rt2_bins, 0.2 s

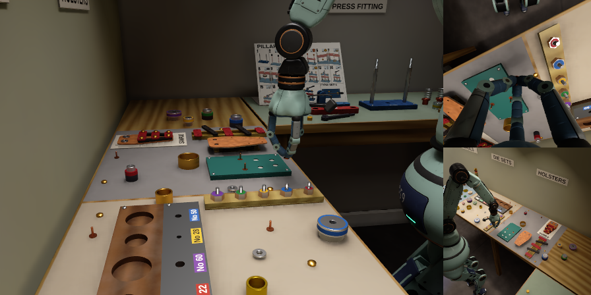R 333 -45 81, 0 1 -100, 64 77 1, 0, tips 0 -9 146, 6 4 146, -7 4 146. Base. Camera 378 782 379, 12 -93 -33, -99 -13 0

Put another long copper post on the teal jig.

0 138 95 120 128 128 128 255 128 128 128 128 128 128 128 128 128 128 128 128
